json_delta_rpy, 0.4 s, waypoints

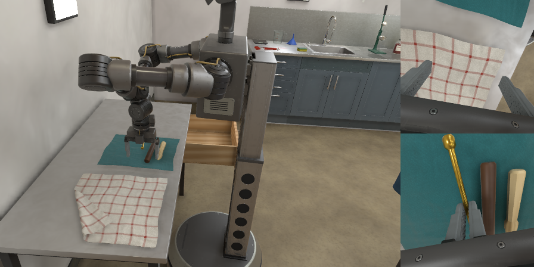R 421 -51 866, -1 0 -100, -98 -18 1, 7. L 345 221 942, 0 0 -100, -100 -7 0, 110. Base. Camera 6 1239 1631, 9 -87 -48, -99 -13 5

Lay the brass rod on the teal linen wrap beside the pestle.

{"right": {"position": {"x": 3.3, "y": 34.8, "z": -35.7}, "rotation": {"roll": 0.0, "pitch": -0.1, "yaw": -7.3}, "grip": 0.04}, "left": {"position": {"x": 0.1, "y": 0.0, "z": 0.3}}}
